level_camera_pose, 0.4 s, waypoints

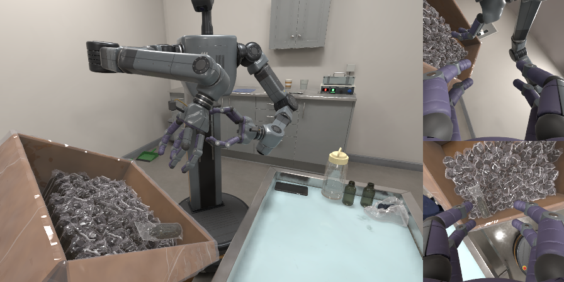R -124 285 609, -50 83 -27, -49 -1 87, 81, tips 22 -50 176, 22 50 176, -22 50 176, -22 -50 176. L -2 248 820, -94 -26 -22, 14 -89 44, 90, tips 22 54 176, 22 -55 176, -22 -55 176, -22 55 176. Camera 619, -1 36 93, 100 3 0
R469571402450583473451499587081t500500500i500500500m500500500r500500500 L499562455406474478514411544090t500500500i500500500m500500500r500500500

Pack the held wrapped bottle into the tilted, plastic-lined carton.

done
